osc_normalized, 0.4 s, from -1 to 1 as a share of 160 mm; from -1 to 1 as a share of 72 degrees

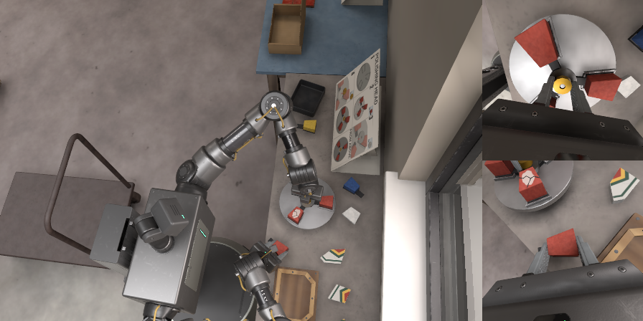R 374 117 44, 39 56 -73, 81 -58 -1, 49. L 457 319 72, 0 0 -100, 99 -12 0, 32. Camera 535 -267 1799, -19 37 -91, 97 18 -13

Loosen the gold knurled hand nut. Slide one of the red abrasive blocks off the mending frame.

[-0.003, -0.007, -0.081, 0.005, -0.001, -0.127, 0.33, -0.004, 0.001, 0.001, 0.001, 0.000, 0.626, 0.63]
